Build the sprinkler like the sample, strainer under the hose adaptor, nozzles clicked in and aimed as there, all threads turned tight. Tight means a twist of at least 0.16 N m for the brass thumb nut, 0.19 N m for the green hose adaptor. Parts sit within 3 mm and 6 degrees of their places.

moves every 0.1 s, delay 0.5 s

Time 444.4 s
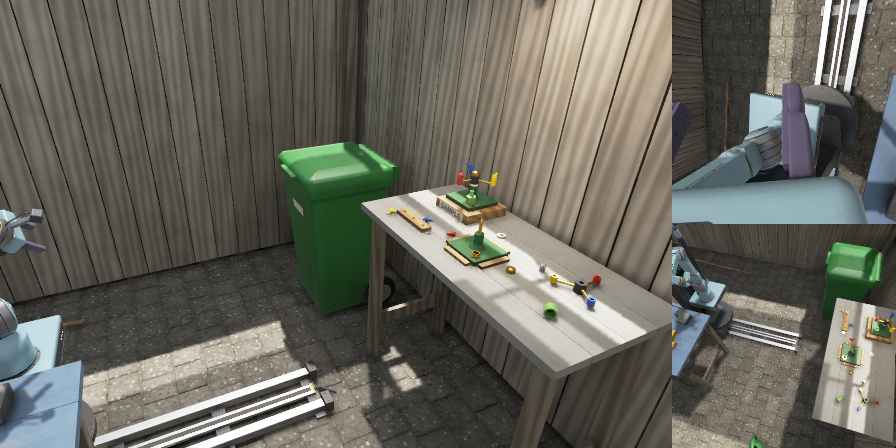C529 R321645480530572562561536429072e247625502

hold
R500499500
R500495500e500495500
R500490500e500490500
R500486500e500485500
R500482500e500482500
R500478500e500480500
R500474500e501480499
R500477500e501480499
R500480500e500480500
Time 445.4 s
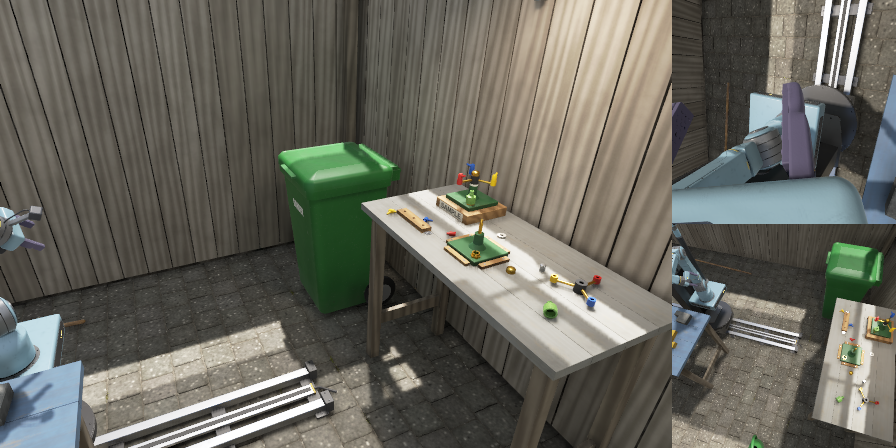C529 R321642480530572562561536429072e247621502

R500481500e500479500
R500480500e500479500
R500479500e500479500
R500478500e500479500
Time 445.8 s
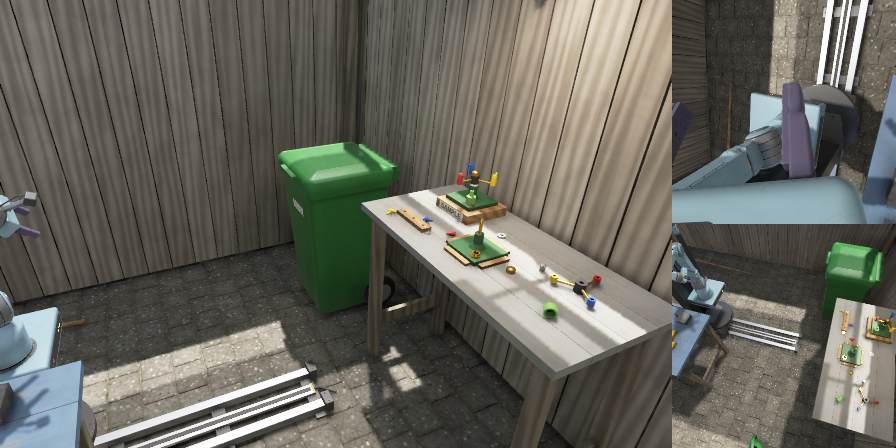C529 R321632480530572562561536429072e247613501

R500480500e500479500
R500480499e500479500
R500480500e500479500
R500479500e500479500
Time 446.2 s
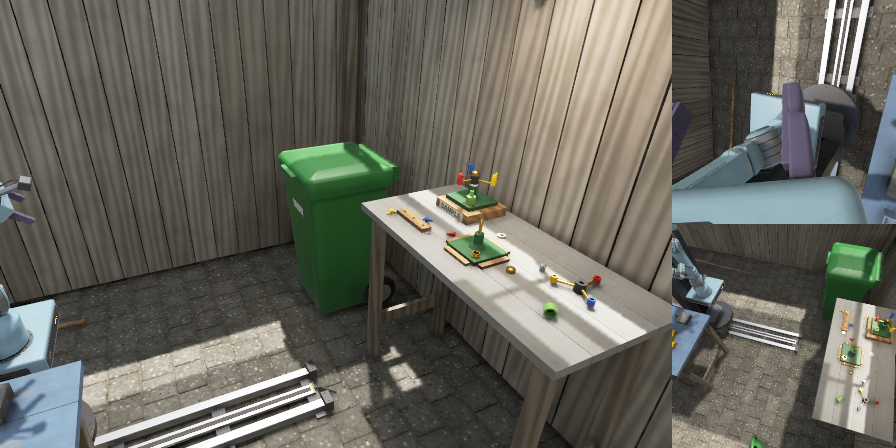C529 R321623480530572562561536429072e247604501

R500480500e500480500
R500479500e500479500
R500479500e500479500
R500479500e500479500
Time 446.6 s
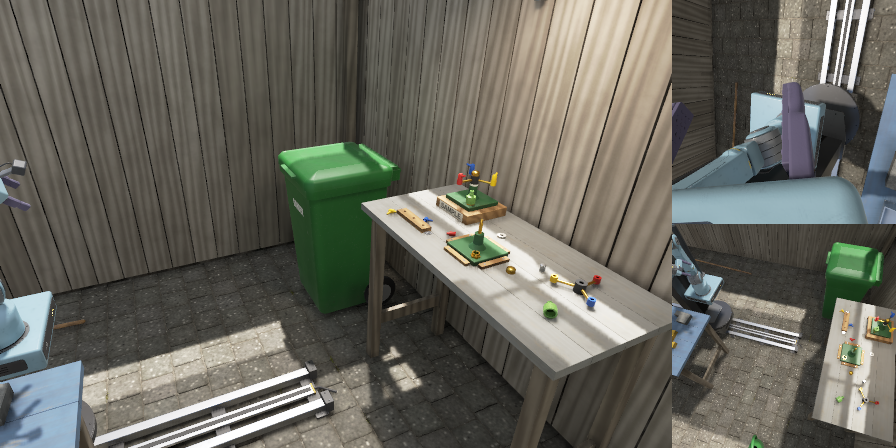C529 R321614480530572562561536429072e247594501

R500480500e500480500
R500480500e500480500
R500480500e500480500
R500480500e500480500
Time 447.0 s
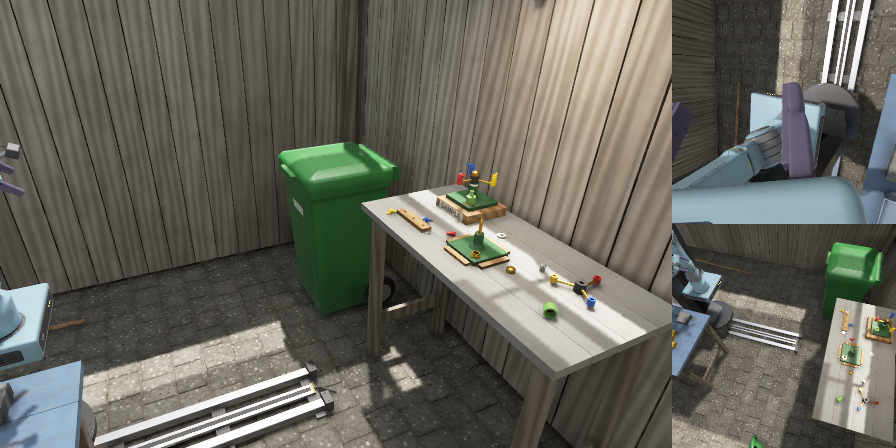C529 R321605480530572562561536429072e247585501

R500481500e500480500
R500481500e500480500
R500481500e500480500
R500484500e499480500
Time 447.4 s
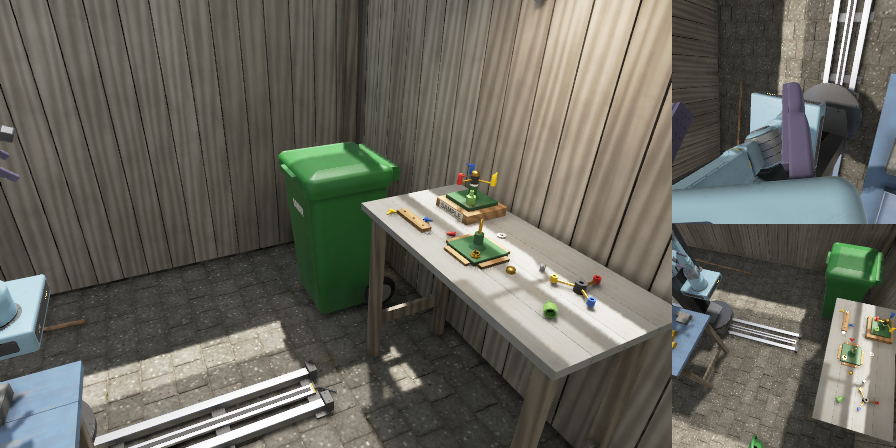C529 R321596480530572562561536429072e247577501

R500488500e499481501
R500492500e500488501
hold
hold
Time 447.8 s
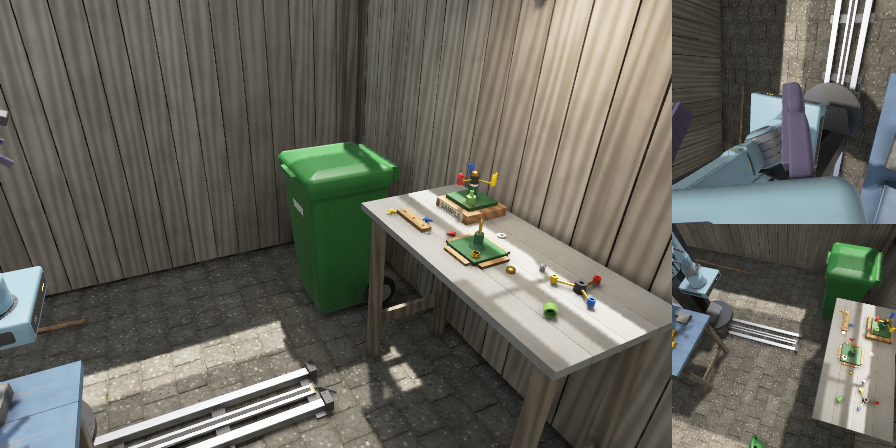C529 R321588480530572562561536429072e247568501

hold
hold
hold
B503500499
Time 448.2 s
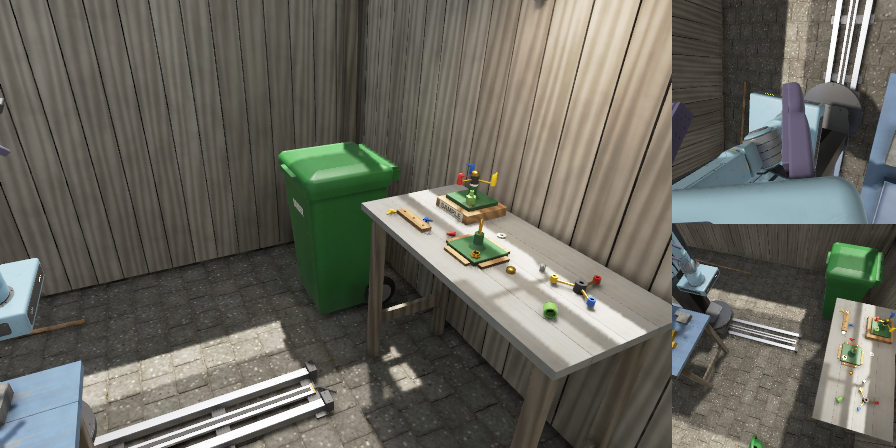C529 R321583480530572562561536429072e247562502

B507500497
B512500494
B517500492
B522500490
B527501488
